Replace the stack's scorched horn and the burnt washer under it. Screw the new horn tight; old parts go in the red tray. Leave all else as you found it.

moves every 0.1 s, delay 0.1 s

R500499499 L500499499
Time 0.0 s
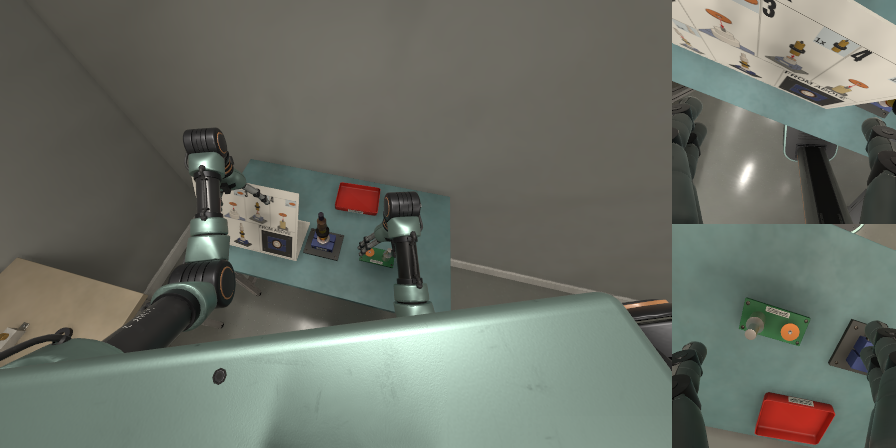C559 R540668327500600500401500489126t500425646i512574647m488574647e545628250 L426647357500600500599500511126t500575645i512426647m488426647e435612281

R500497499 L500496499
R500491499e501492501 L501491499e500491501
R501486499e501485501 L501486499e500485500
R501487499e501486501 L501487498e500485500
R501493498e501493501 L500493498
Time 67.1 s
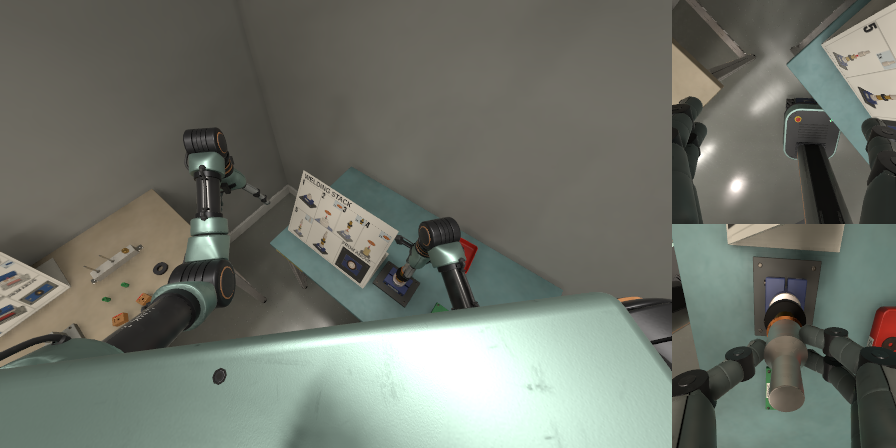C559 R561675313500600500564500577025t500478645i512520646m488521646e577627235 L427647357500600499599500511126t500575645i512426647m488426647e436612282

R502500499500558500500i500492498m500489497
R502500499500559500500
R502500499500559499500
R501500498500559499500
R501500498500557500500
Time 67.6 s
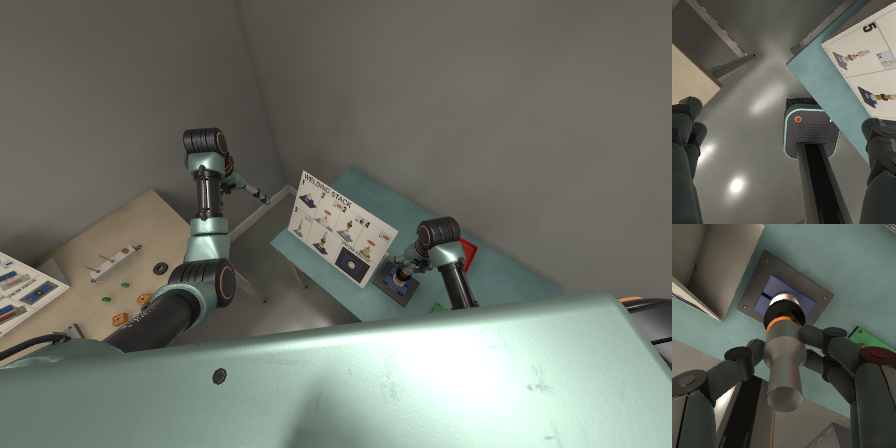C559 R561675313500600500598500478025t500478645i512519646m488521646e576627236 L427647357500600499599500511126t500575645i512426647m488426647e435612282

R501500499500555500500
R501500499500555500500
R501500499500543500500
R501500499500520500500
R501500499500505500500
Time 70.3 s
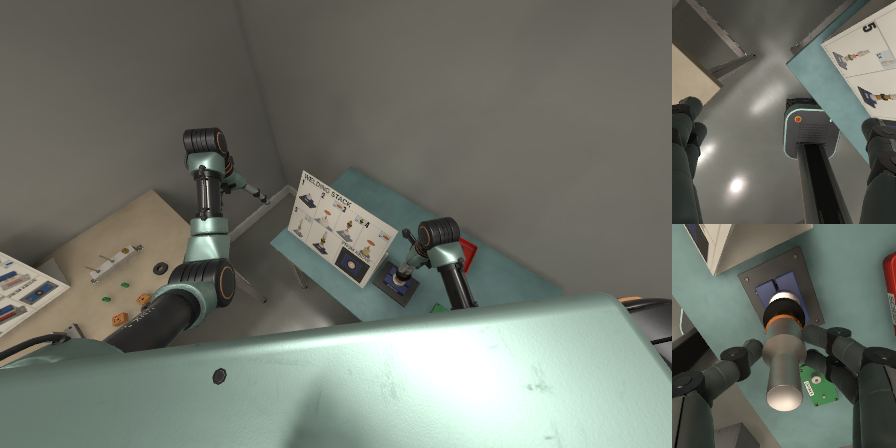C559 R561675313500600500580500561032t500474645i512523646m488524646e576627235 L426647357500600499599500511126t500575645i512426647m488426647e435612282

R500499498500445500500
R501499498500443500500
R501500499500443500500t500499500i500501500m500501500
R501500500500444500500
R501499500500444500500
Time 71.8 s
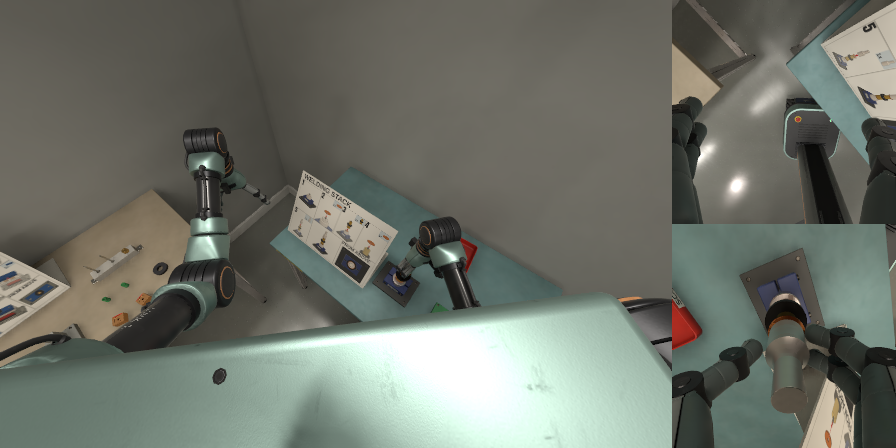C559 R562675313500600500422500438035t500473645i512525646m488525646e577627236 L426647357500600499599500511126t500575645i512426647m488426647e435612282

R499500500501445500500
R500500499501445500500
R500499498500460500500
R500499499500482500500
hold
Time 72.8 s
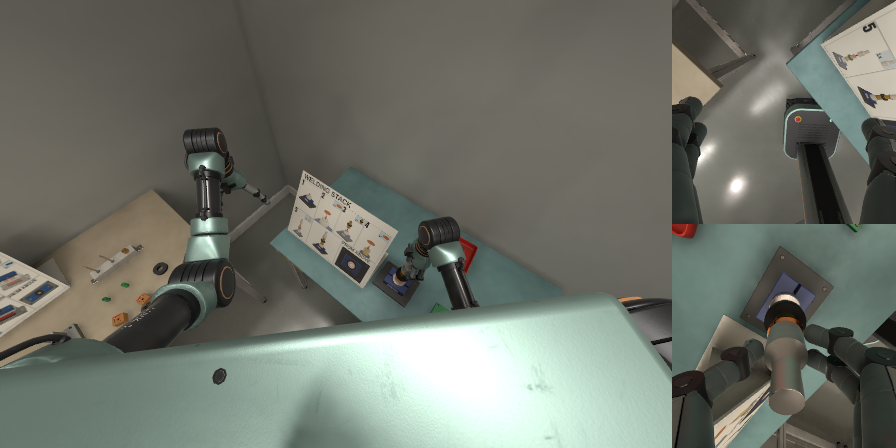C559 R562675313501600500493500400031t500475645i512523646m488524646e576627236 L426647357500600499599500511126t500575645i512426647m488426647e435612282

R500499499500535501500t500501500i500500501m500499500
R501499499500549500500t500506498i500497499m500496499
R501499499500556500500t500511496i500492497m500492497
R500499499501557500500t500513496i500491497m500490497
R500499499501559500500t500510497i500493498m500491497
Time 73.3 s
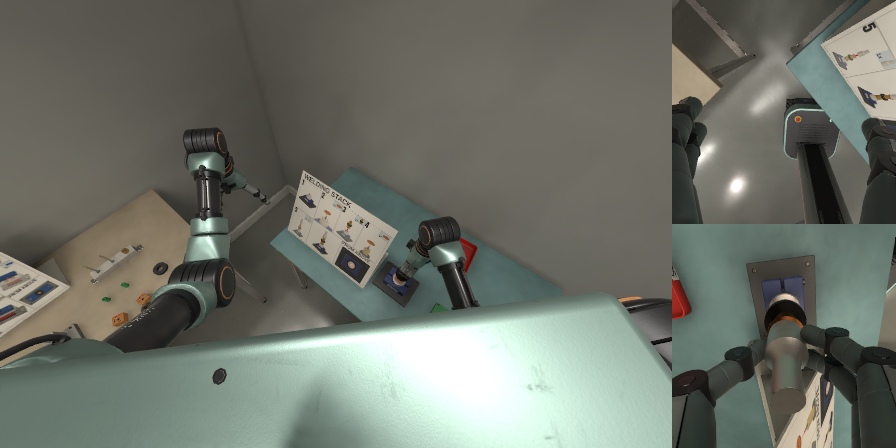C559 R562675313500600500424500435026t500478645i512521646m488522646e576627236 L426647357500600499599500511126t500575645i512426647m488426647e435612282

R500499499500558500500t500511496i500492498m500490497
R500499499500558500500
R500499499500558500500t500512496i500491498m500488497
R500499499500557500500
R500499499500557500500
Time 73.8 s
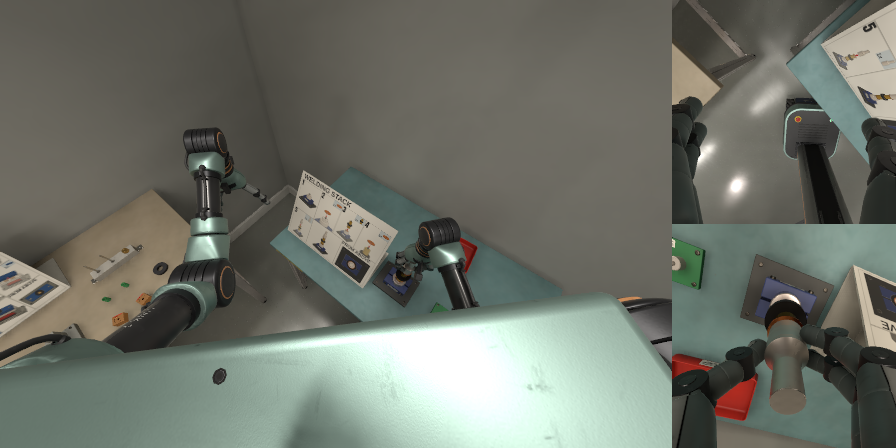C559 R562675313500600500407500538026t500479645i512521646m488522646e576627235 L426647357500600499599500511126t500575645i512426647m488426647e435612282

R500499499500558500500
R501499499500559500500
R501499499500558500500
R501499499500558499500
R501499499500558499500
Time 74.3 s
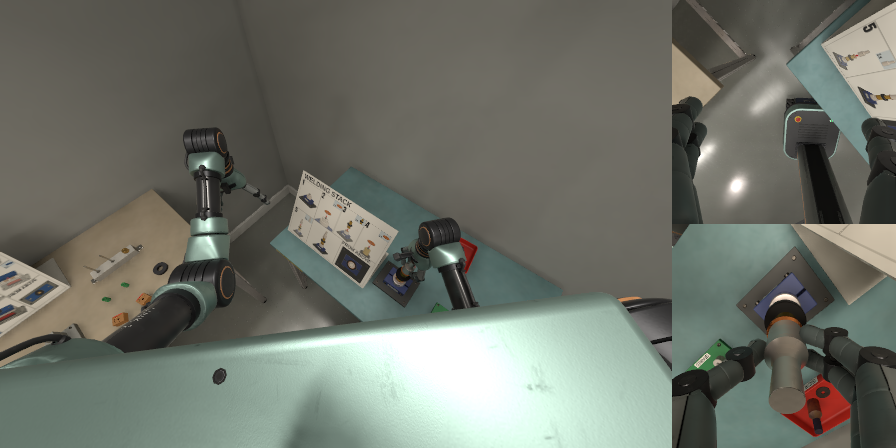C559 R561675313500600500491500600026t500478645i512520646m488522646e577627235 L427647357500600499599500511126t500575645i512426647m488426647e435612282

R501499499500558500500
R501499499500558500500
R501499499500558500500
R501499499500559500500
R501499499500559500500
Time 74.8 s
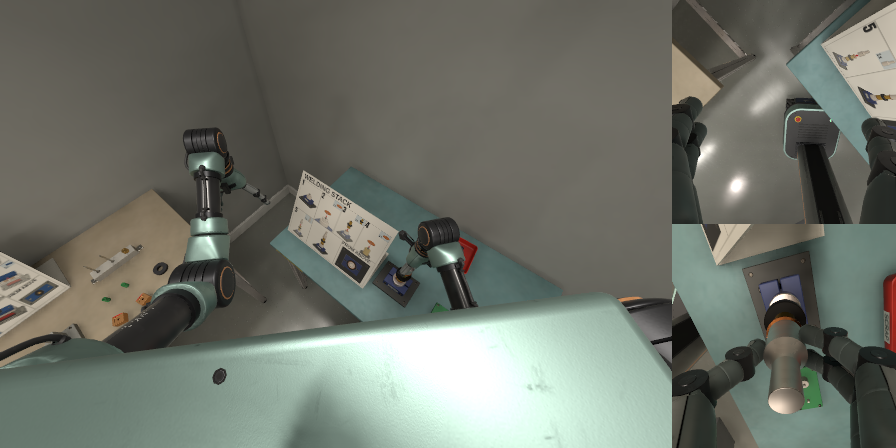C559 R561675313500600500584500554025t500478645i512520646m488521646e576627235 L426647357500600499599500511126t500575645i512426647m488426647e435612281

R501499499500557500500
R501499498500558500500
R501499498500558500500
R501499498500558500500
R501499498500559500500
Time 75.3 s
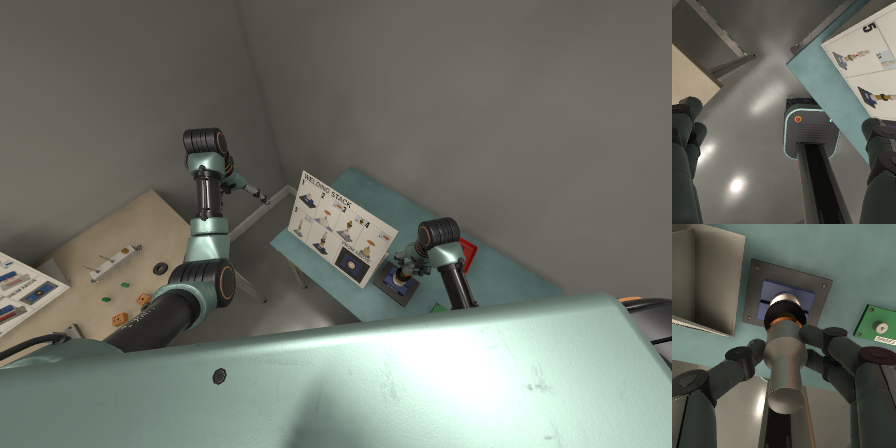C559 R561676313500600500587500451025t500478645i512520646m488521646e576627235 L426647357500600499599500511126t500575645i512426647m488426647e435612281

R501499499500553500500
R500499499500533500500
R500499498500513500500
hold
hold
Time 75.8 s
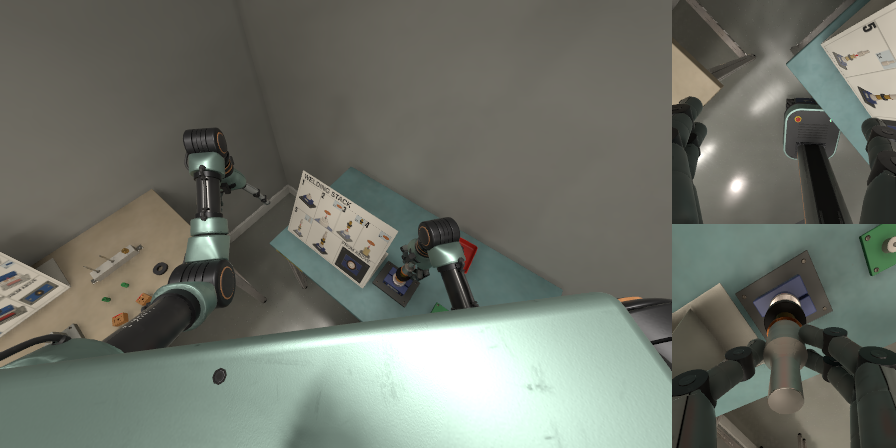C559 R561676313500600501541501409025t500478645i512520646m488521646e576627235 L426647357500600499599500511126t500575645i512426647m488426647e435612281

R500499499500496500500t500509497i500495498m500493497
R500499499500489500500t500503499i500498499m500497499
R499499498500471500500t500499500i500501500m500501500
R499499498500454500500t500498500i500502500m500502500
R499499498500445500500t500497500i500503500m500503500
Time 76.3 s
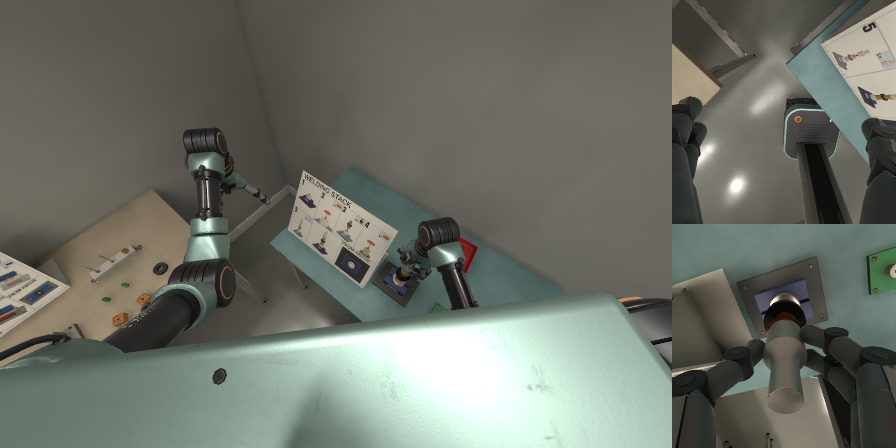C559 R561676313500600500567500426028t500476645i512521646m488522646e576627236 L426647357500600499599500511126t500575645i512426647m488426647e435612282

R500499498500443500500
R500499498500443500500
R500499499500444500500i500502500
R500499499500443500500
R500499499500444500500
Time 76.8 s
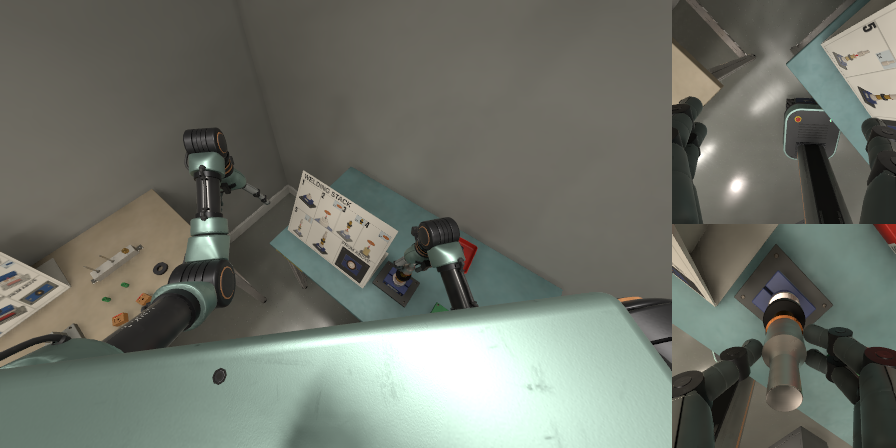C559 R561675313500600500597500522033t500474645i512524646m488525646e576627236 L426647357500600499599500511126t500575645i512426647m488426647e435612282

R500499498500444500500m500501500
R500499498500445500500
R500499499500445500500
R501499499500443500500
R501500499500443500500
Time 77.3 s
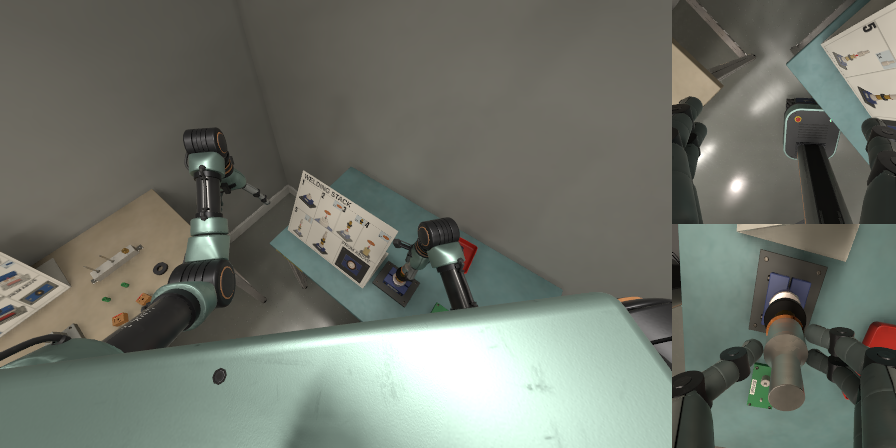C559 R561675313500600500530500595034t500474645i512525646m488526646e576627235 L426647357500600499599500511126t500575645i512426647m488426647e435612282

R501500499500443500500
R500499499500444500500
R500499499500445500500
R500499499500443500500
R501499500500443500500
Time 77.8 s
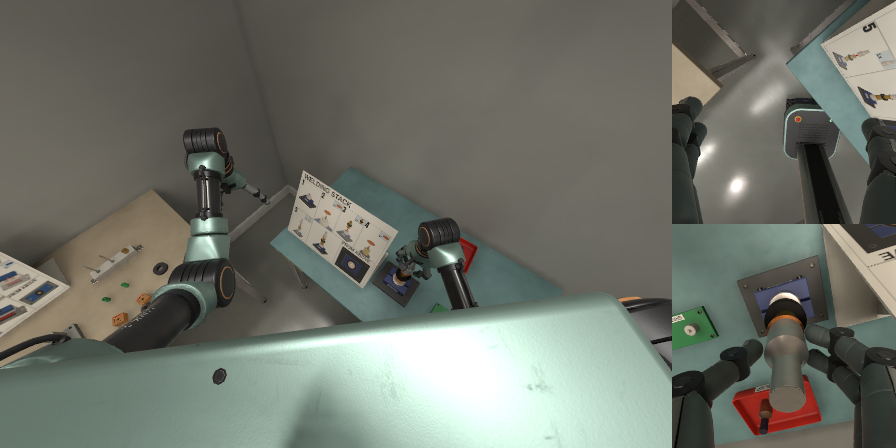C559 R562676313500600500431500573034t500474645i512525646m488526646e576627235 L426647357500600499599500511126t500575645i512426647m488426647e435612282

R501499500500443500500
R500499500500444500500
R500499500500445500500
R500499499500444500500
R500499499500443500500
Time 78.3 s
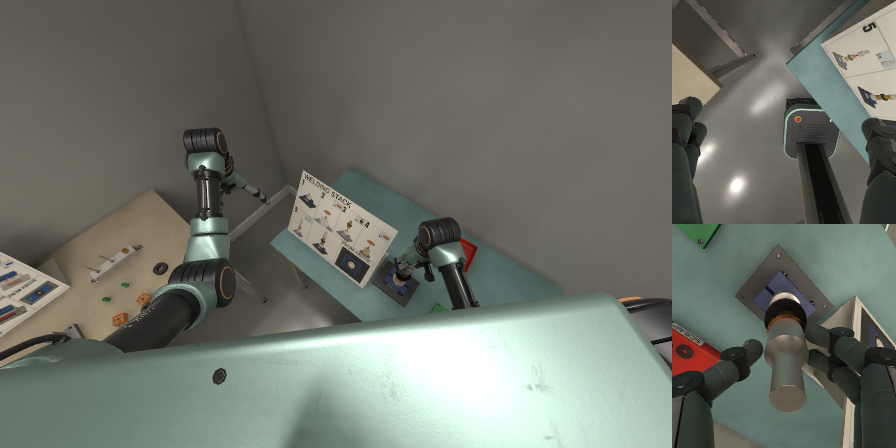C559 R562675313500600500403500476034t500474645i512525646m488526646e576627235 L426647357500600499599500511126t500575645i512426647m488426647e435612282

R500499499500443500500
R500499500500445500500
R499499500500444500500
R499500499500445500500
R499500499501460500500
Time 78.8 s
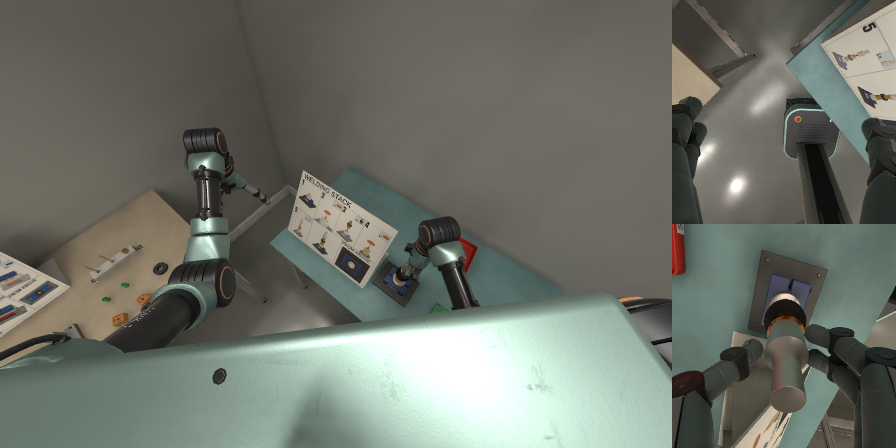C559 R561675314500600500473500404034t500474645i512525646m488526646e576627236 L426647357500600499599500511126t500575645i512426647m488426647e435612282

R500499499501483500500
hold
hold
R500499499500502500500t500501500i500499500m500499500
R500499499500505500500t500504500i500496500m500496500
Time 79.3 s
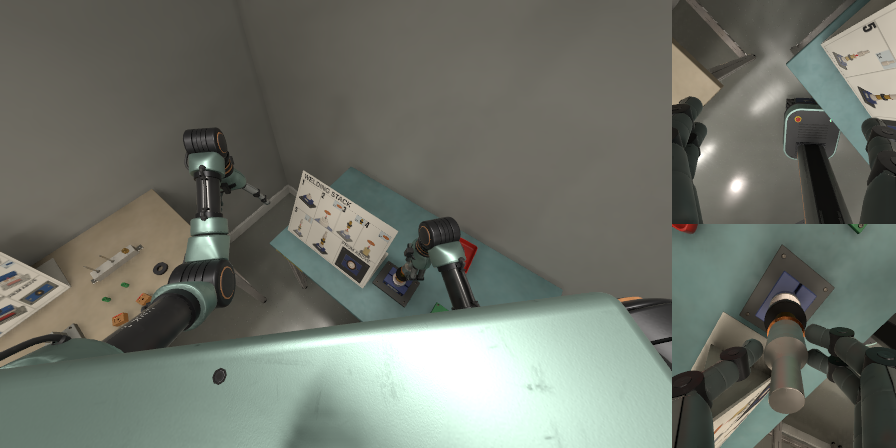C559 R561675314500600500498500400034t500474645i512525646m488526646e576627236 L426647357500600499599500511126t500575645i512426647m488426647e435612282

R500499499500510500500
R500499498500518500500t500504500i500496500m500496500
R500499498500535500500t500501500i500499500m500499500
R500500499500550500500t500507498i500496499m500496499
R500500499500557500500t500512496i500493498m500492498
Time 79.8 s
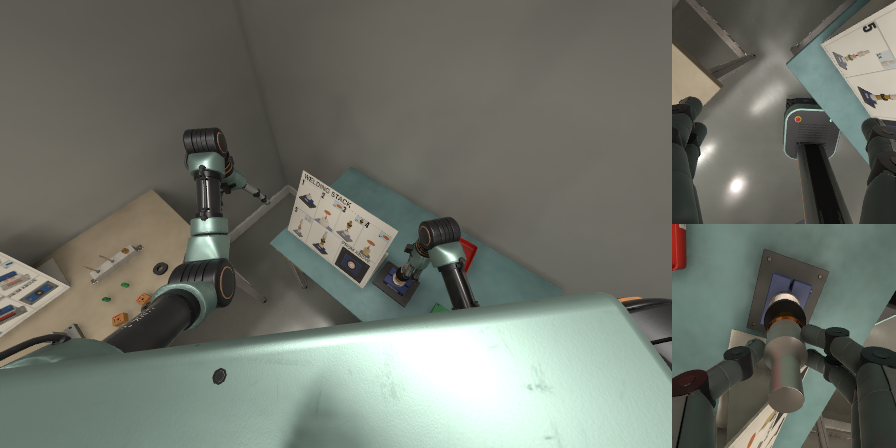C559 R562675313500600500457500410029t500476646i512522646m488523647e576627236 L426647357500600499599500511126t500575645i512426647m488426647e435612282

R500499499500557500500t500514495i500491497m500490497
R500499498500559500500t500514495i500490497m500489497
R500499498500558500500i500490497m500489497
R500499499500559500500
R500499499500558500500
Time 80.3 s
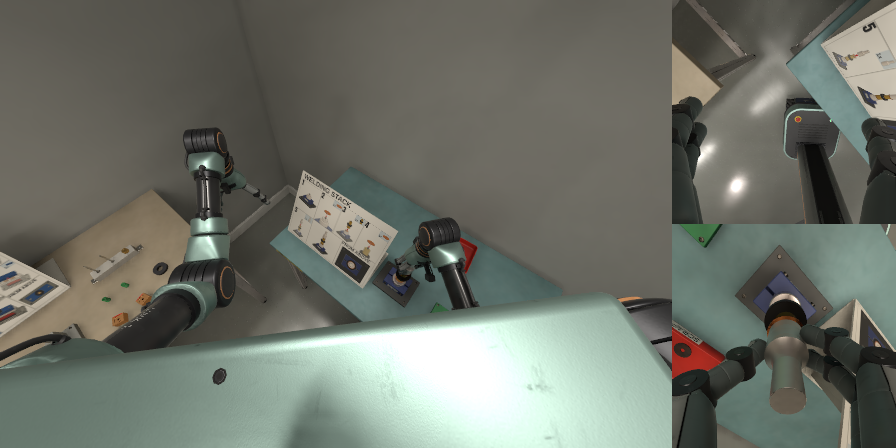C559 R562676313500600500400500495026t500479645i512521646m488522646e576627235 L426647357500600499599500511126t500575645i512426647m488426647e435612282

R500499499500557500500
R500499499500558500500
R500499499500559500500
R500499499500559500500
R500499499500558499500
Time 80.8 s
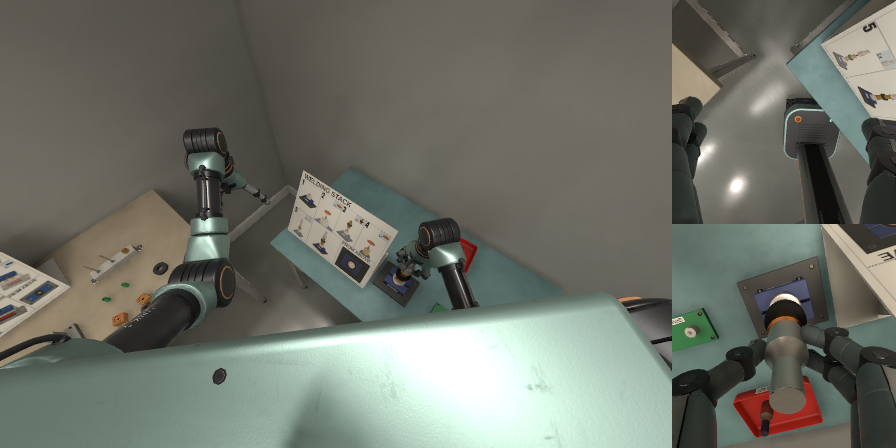C559 R561676313500600500449500586025t500479645i512521646m488522646e576627235 L426647357500600499599500511126t500575645i512426647m488426647e435612282

R500499499500558499500
R500499499501558500500
R501499499501557500500
R501499499500558500500
R501499499500558500500
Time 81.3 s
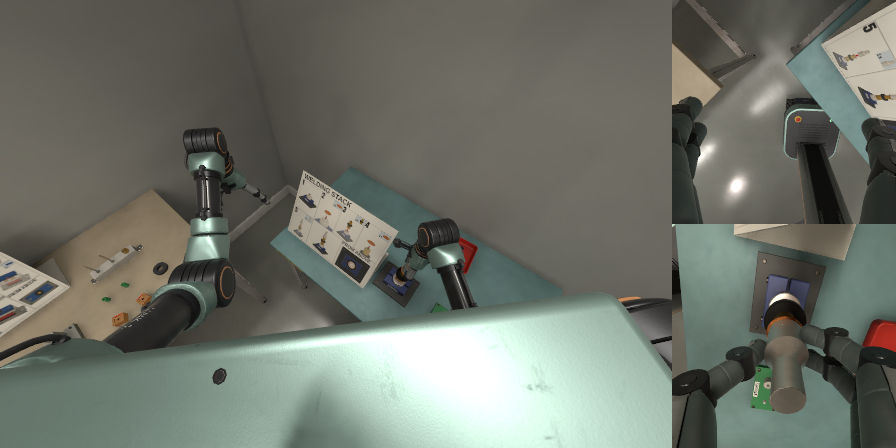C559 R561676313500600500552500585025t500479645i512521646m488522646e576627235 L427647357500600499599500511126t500575645i512426647m488426647e435612282

R501499499500559500500
R501499499500559500500
R501499499500558500500
R501499499500558500500
R501499499500557500500
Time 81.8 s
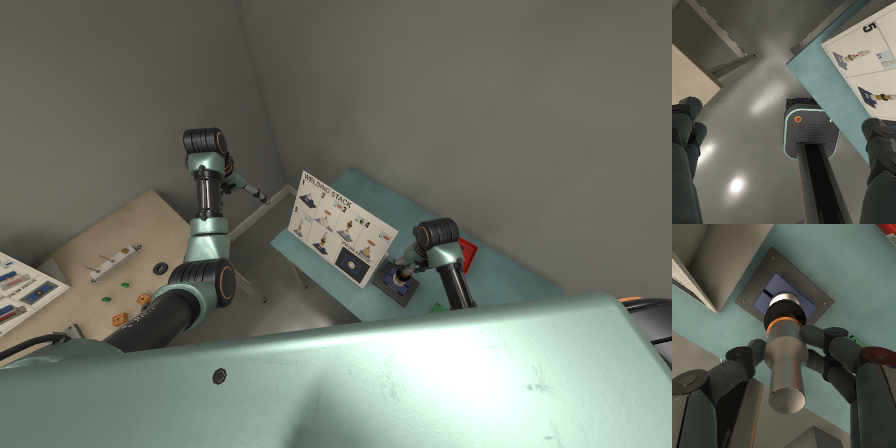C559 R561676313500600500600500493025t500479645i512520646m488521646e575627235 L426647357500600499599500511126t500575645i512426647m488426647e435612281

R501499499500559500500
R501499498500559500500
R501499498500554500500
R501499498500533500500
hold
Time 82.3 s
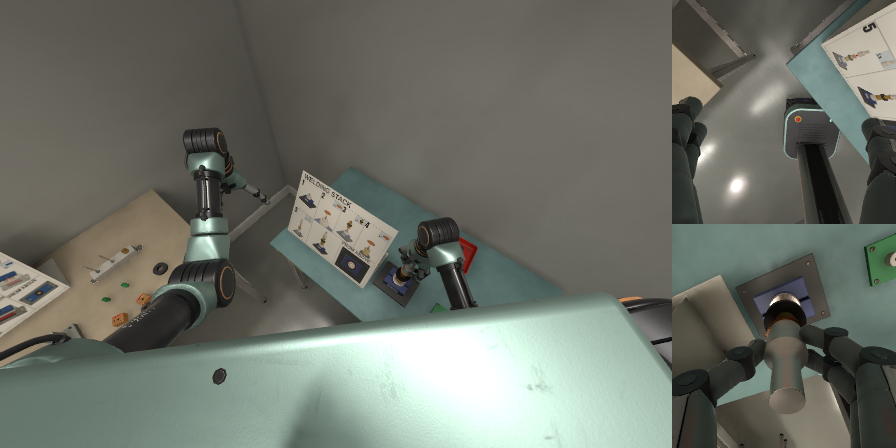C559 R561676313500600500546500411025t500478645i512520646m488521646e576627235 L426647357500600499599500511126t500575645i512426647m488426647e435612281

R500499498500502500500
hold
R500499498500499500500t500510497i500493498m500492498
R500499498500496500500t500503499i500498499m500497499
R500499498500489500500t500499500i500501500m500501500
R500499498500471500500t500498500i500502500m500502500
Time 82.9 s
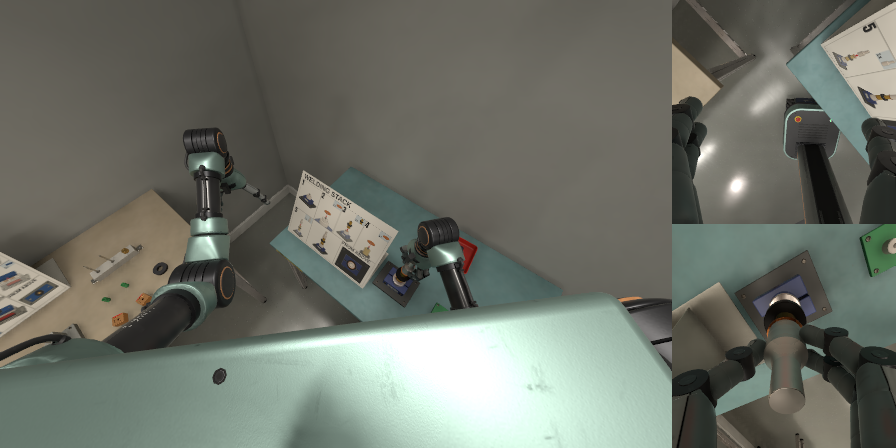C559 R561676313500600500544500410026t500478645i512521646m488522646e576627235 L426647357500600499599500511126t500575645i512426647m488426647e435612281

R499499498500454500500t500498500i500503500m500503500
R499499498500445500500
R499499499500444500500
R500499499500443500500
R500499499500445500500
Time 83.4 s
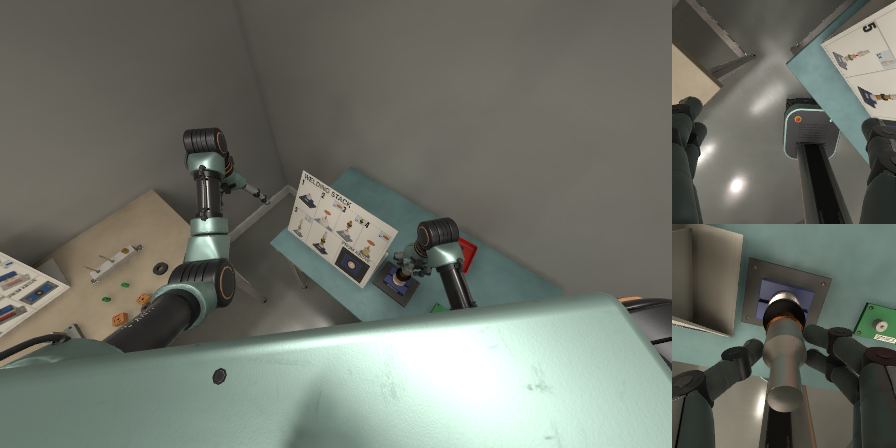C559 R561676313500600500596500471032t500475645i512524646m488524646e575627235 L426647357500600499599500511126t500575645i512426647m488426647e435612282

R500499498500444500500t500499500i500501500
R500499498500445500500
R501499499500443500500m500501500
R501499499500444500500
R500499499500443500500
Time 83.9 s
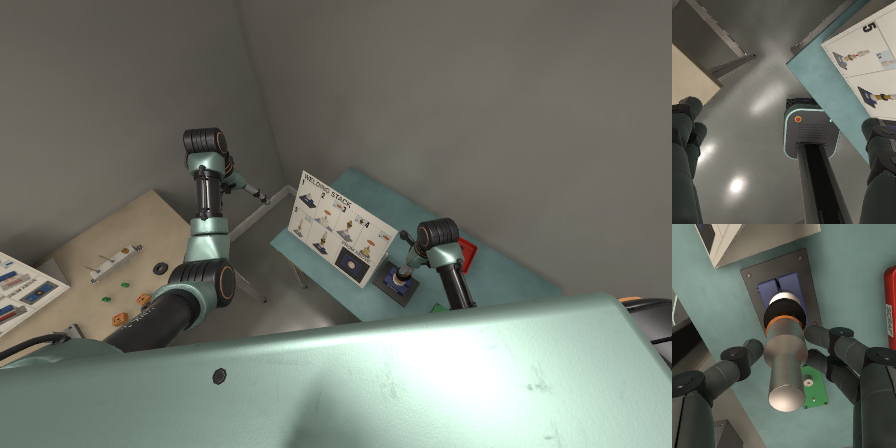C559 R561676313500600500574500568034t500474645i512525646m488525646e575627235 L426647357500600499599500511126t500575645i512426647m488426647e435612282

R500499499500444500500
R501499499500444500500
R501500499500445500500
R500500499500444500500
R500499499500443500500
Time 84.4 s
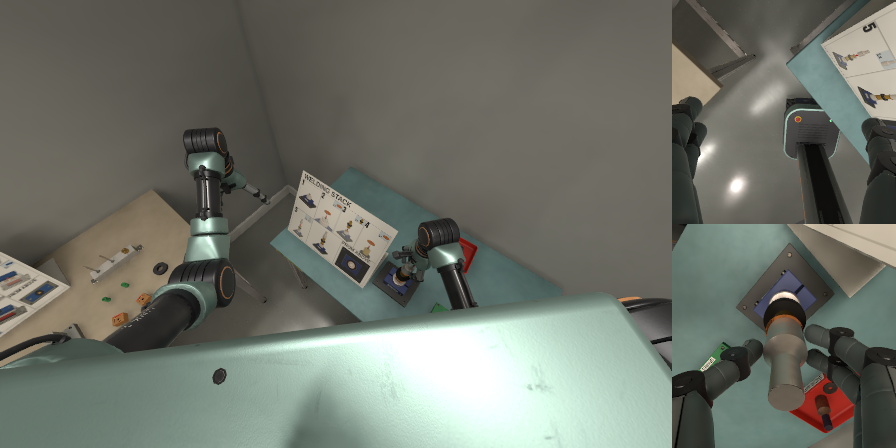C559 R562676313500600500477500597034t500474645i512525646m488526646e576627235 L426647357500600499599500511126t500575645i512426647m488426647e435612282

R500499499500444500500
R501499499500444500500
R501499499500444500500
R500499500500443500500
R500499500500443500500
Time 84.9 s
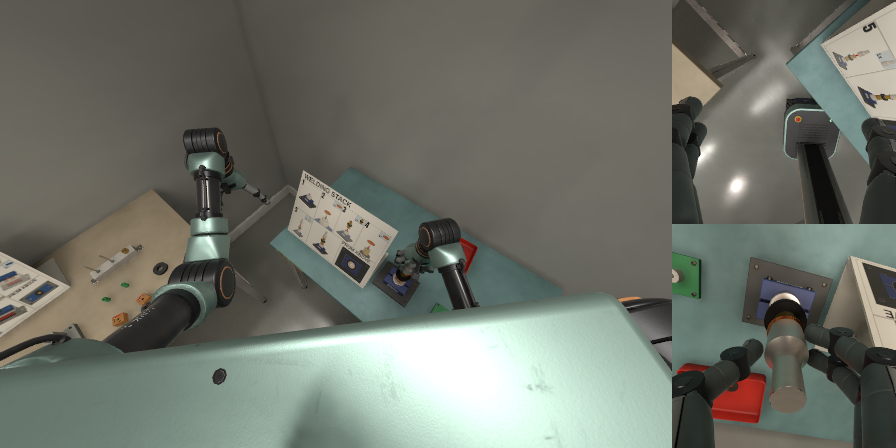C559 R562676313500600500404500529034t500474645i512525646m488526646e577627235 L426647357500600499599500511126t500575645i512426647m488426647e435612282

R500499500500445499500
R500499499500444499500
R499499499500444500500
R499499499500444500500
R500499500500445500500
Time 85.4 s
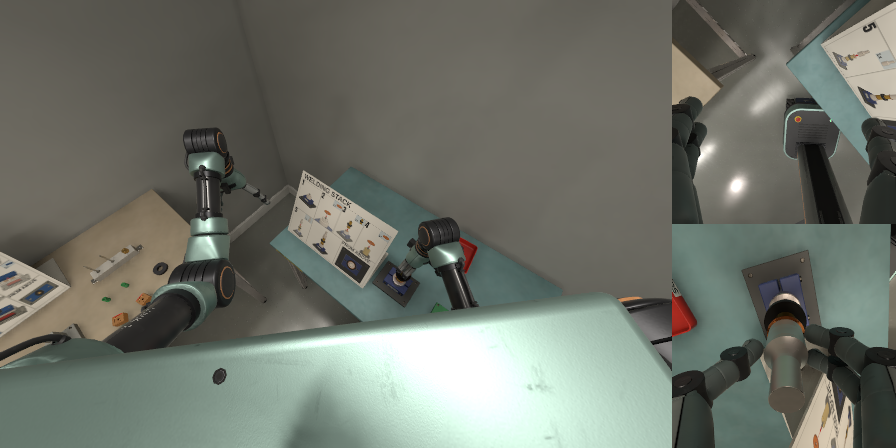C559 R562676313500600500429500430034t500474645i512525646m488526646e576627235 L426647357500600499599500511126t500575645i512426647m488426647e435612282

R500499499500445500500
R500500499500461500500
R499500499500484500500
R499499499
hold
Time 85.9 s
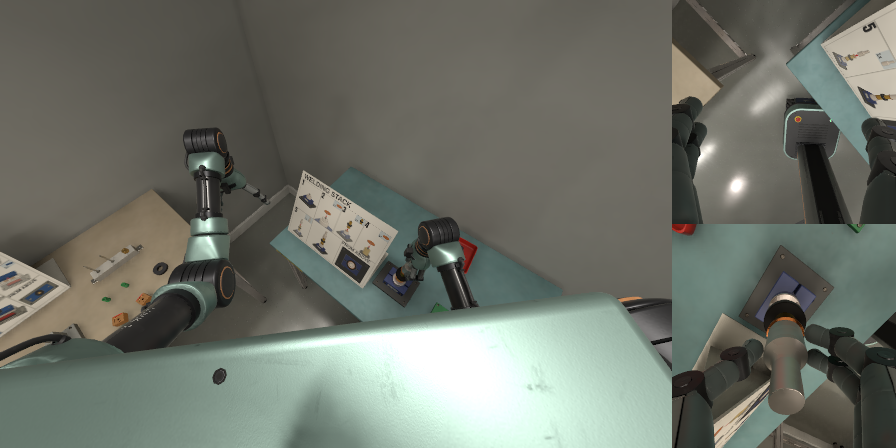C559 R561676314500600500497500400034t500474645i512525646m488526646e576627236 L426647357500600499599500511126t500575645i512426647m488426647e435612282

Rt500501500i500499500m500499500
R500499499500501500500t500505500i500496500m500495500
R500499499500503500500
R500499499500509500500t500504500i500496500m500495500
R500499499500515500500t500503499i500499500m500499500
R501499499500529500500t500508497i500496499m500495498
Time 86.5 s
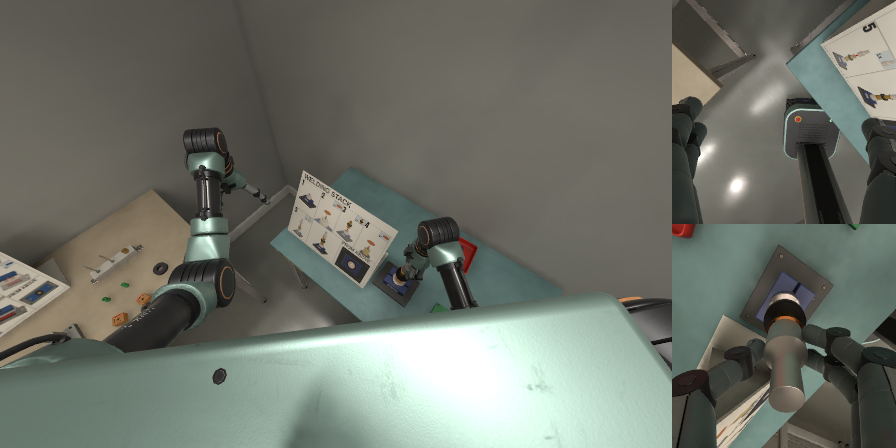C559 R561676313500600500491500400028t500477646i512522646m488522647e576627236 L426647357500600499599500511126t500575645i512426647m488426647e435612282

R501500499501546500500t500513495i500492497m500491497
R501499498501556500500t500513495i500491497m500490497
R500499498500557500500t500513496i500490497m500489497
R500499498500557500500
R500499498500557500500
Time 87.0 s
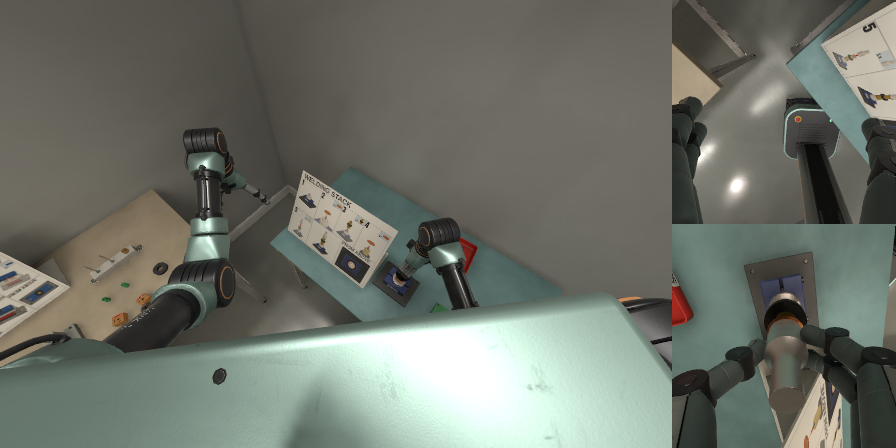C559 R562676313500600500420500440026t500478645i512521646m488521646e576627235 L426647357500600499599500511126t500575645i512426647m488426647e435612282

R500499498500559500500
R500499498500558500500
R500499498500559500500
R500499499500558500500
R500499499500558500500
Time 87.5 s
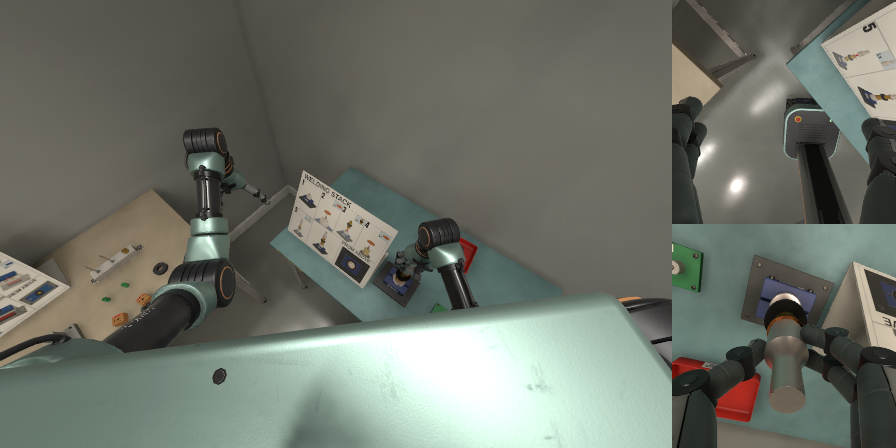C559 R562676313500600500409500542026t500479645i512521646m488522646e576627235 L426647357500600499599500511126t500575645i512426647m488426647e435612282

R500499499500558500500
R500499499501558500500
R500499499501559500500
R500499499500558500500
R500499499500558500500
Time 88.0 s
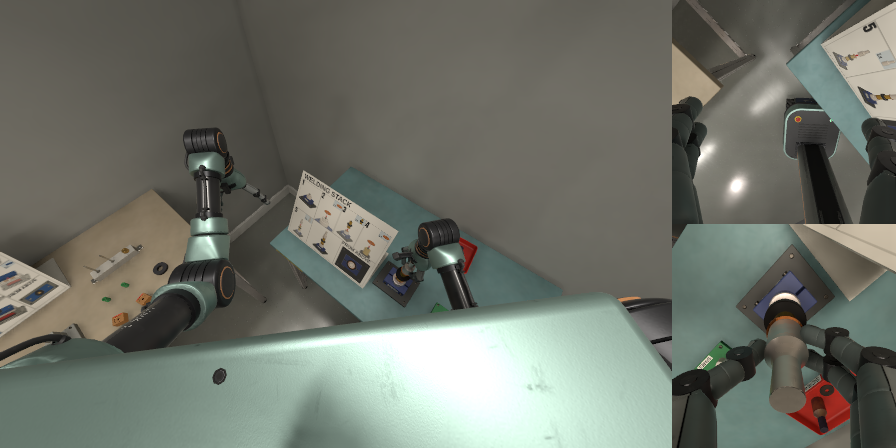C559 R561676313500600500495500600026t500479645i512521646m488521646e576627235 L426647357500600499599500511126t500575645i512426647m488426647e435612282

R500499499500559500500
R500499499500558500500
R500499499500558500500
R501499499501558500500
R501499499501557500500
